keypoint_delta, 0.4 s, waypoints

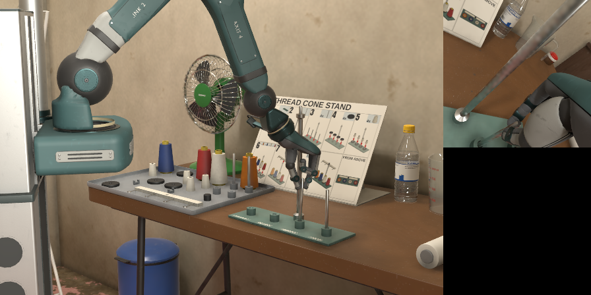R 191 375 1498, 0 100 0, 97 0 26, 0, tips 15 37 124, 17 55 125, 7 45 62. Base. Camera 1233, 0 19 98, 100 0 0

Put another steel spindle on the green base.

R497509500t502510497i501491497m500500500 B500500500
